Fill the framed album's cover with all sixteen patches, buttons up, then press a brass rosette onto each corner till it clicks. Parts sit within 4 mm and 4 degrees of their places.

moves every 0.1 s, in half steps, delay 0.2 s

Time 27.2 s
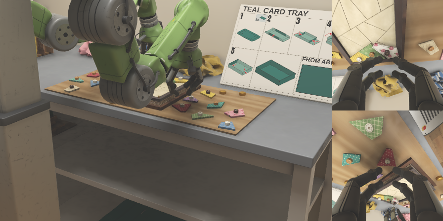C522 R512605556492594533402500479022t518481647i518519647m482518646r482482646e479575475 L494601612520595525424499566021t518518646i518481646m482481647r482518646e424561548

L499518497
L498512499
L498504499
L498500499
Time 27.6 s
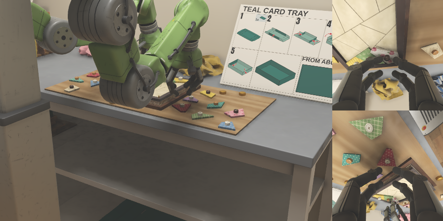C522 R512605556492594533402500479022t518481647i518519647m482518646r482482646e479575475 L494605612520594526424498565021t518518646i518481646m482481647r482518646e423563548

Lt500498500i500502500m500503500r500498500
Lt500496500i500504500m500505500r500496500
Lt500496500i500504500r500496500
Lt500496500i500504500m500505500r500495500
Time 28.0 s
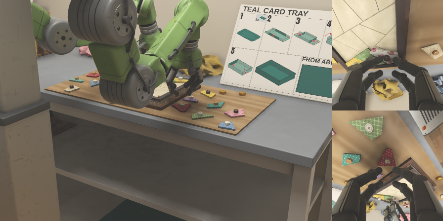C522 R512605556492594533402500479022t518481647i518519647m482518646r482482646e479575475 L494605612520594526424498565016t518516646i518483646m482484647r482516646e423563548

Lt500496500i500499500m500505500r500495500
Lt500496500i500499500m500505500r500495500
Lt500496500m500505500r500495500
Lt500501500m500505500r500495500
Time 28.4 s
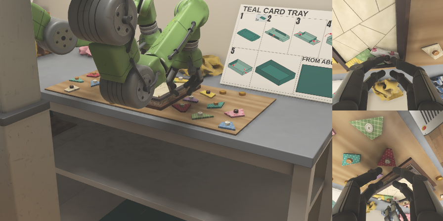C522 R512605556492594533402500479022t518481647i518519647m482518646r482482646e479575475 L494605612520594526424498565012t518511646i518483647m482490647r482511647e423563548

Lm500505500r500495500
Lt500499500i500501500m500501500r500499500
Lt500497499i500504498m500503498r500498498
L498496499i500504499r500498498
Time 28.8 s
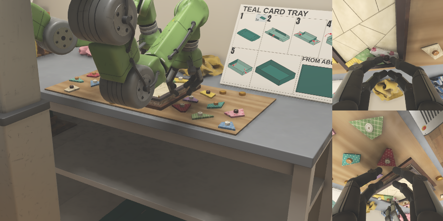C522 R512605556492594533402500479022t518481647i518519647m482518646r482482646e479575475 L494605612520594526424498565013t518512646i518483647m482493647r482507647e423563548

L498492499500502500500
L500488500501512498500
L504488500500522496500
L504492500500526496500
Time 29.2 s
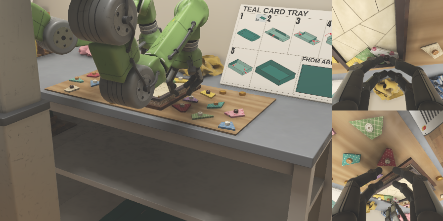C522 R512605556492594533402500479022t518481647i518519647m482518646r482482646e479575475 L494604612522594525428499570011t518510646i518484646m482494646r482507646e423563548

L504496502501522498500
L500498500500512500500
hold
hold
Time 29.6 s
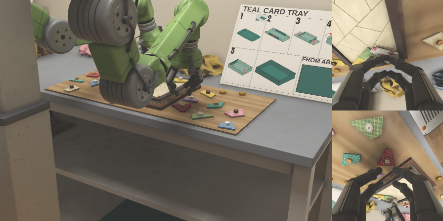C522 R512605556492594533402500479022t518481647i518519647m482518646r482482646e479575475 L495603612527594522438500578011t518510646i518484647m482494646r482507646e422562549

L497502496500502491500
L496502494499502484500
L496502496500502487500
L496500498500500491500
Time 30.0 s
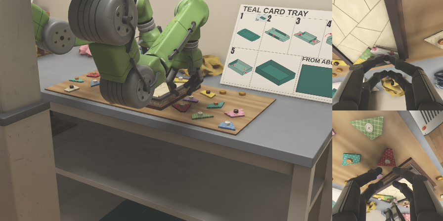C522 R512605556492594533402500479022t518481647i518519647m482518646r482482646e479575475 L495604611532592521439504579011t518510646i518484647m482494646r482507646e420564548

L497502496500500496500
L499500497
hold
hold
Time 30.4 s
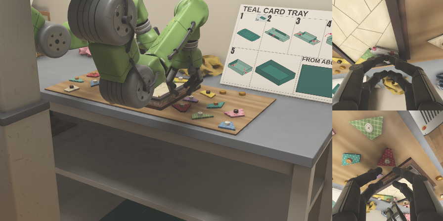C522 R512605556492594533402500479022t518481647i518519647m482518646r482482646e479575475 L495604611536591521439506579011t518510646i518484647m482494646r482507646e418565547

hold
L498498499500496500500
L497500501499494502500
L498502499
L498504499500498500500
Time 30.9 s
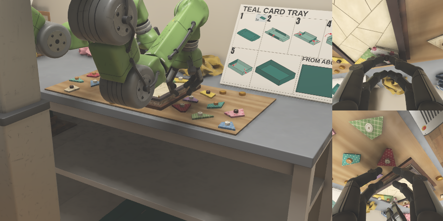C522 R512604556492594533402500479022t518481647i518519647m482518646r482482646e479575475 L495604611535591521437506578011t518510646i518484647m482494646r482507646e418565547

L500506500
L499506502
L499504502
L499502502
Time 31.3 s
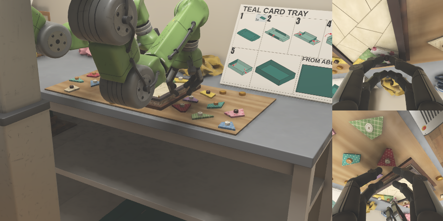C522 R512605556492594533402500479022t518481647i518519647m482518646r482482646e479575475 L495605612534591522437506577011t518510646i518484647m482494646r482507646e419565547

hold
L498500499
L498500499
hold
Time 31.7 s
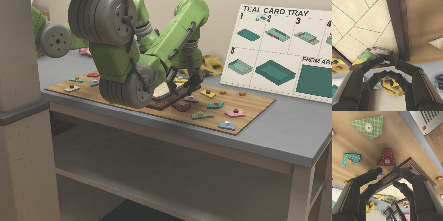C522 R512605556492594533402500479022t518481647i518519647m482518646r482482646e479575475 L495606612534591522437506577011t518510646i518484647m482494646r482507646e419565547

hold
Lt500499500i500502500m500501500r500499500
R498498499 Lt500501500i500501500m500501500r500499500
Li500499500m500499500r500501500
Lt500502500i500498500m500498500r500502500
Lt500502500i500497500m500497500r500503500
Lt500503500i500497500m500497500r500503500
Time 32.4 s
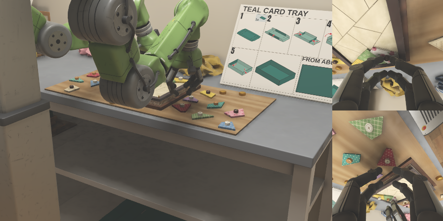C522 R512604556492594533402500479022t518481647i518519647m482518646r482482646e479575475 L495606612534591522437506577013t518512646i518483647m482493646r482508646e419565547

Lt500506500i500496500m500491500r500508500
Lt500507500i500498499m500491500r500508500
Lt500507500i500500499
Lt500505501i500502500
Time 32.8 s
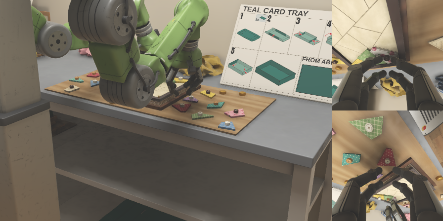C522 R512604556492594533402500479022t518481647i518519647m482518646r482482646e479575475 L495606612534591522437506577020t518516646i518480647m482487646r482513646e419565547

hold
hold
L498498499i500501500
L498496499t501500500
L498490499
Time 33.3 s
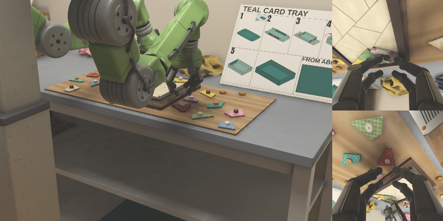C522 R512604556492594533402500479022t518481647i518519647m482518646r482482646e479575475 L495606612534591522437506577024t518521647i518481647m482482646r482518646e419565547

L496480498t500498500
L487478500500496500500t500498500
L472484502501492503500
R498498499 L453492505501488503500t500499500
